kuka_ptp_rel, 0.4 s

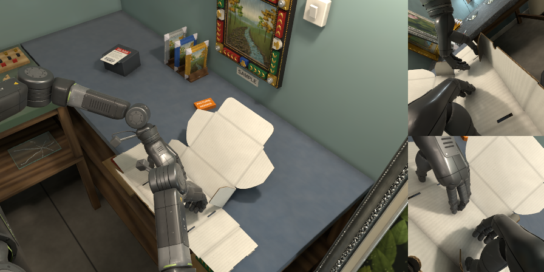R joints 46 25 -56 103 34 -89 45, 459 -73 39, -21 -4 -98, 95 21 -22, 41, tips 14 20 124, 21 75 125, 4 76 125, -12 76 122, -27 78 109. L joints 74 34 -94 79 109 -45 -55, 492 75 15, 1 -3 -100, -8 100 -3, 96, tips 15 11 122, 21 -106 124, 5 -106 126, -13 -107 122, -28 -104 102. Torso joints 306. Base. Camera 131 -576 928, 45 55 -70, 78 -63 0

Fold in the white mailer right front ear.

R: PTP_REL {A1 1.39, A2 -0.89, A3 0.61, A4 1.87, A5 0.71, A6 -3.58, A7 1.08}
R: GRIP(41.6)
R: SET_thumb({thumb_x 0.5, thumb_y -0.9, thumb_z 0.4})
L: GRIP(87.6)
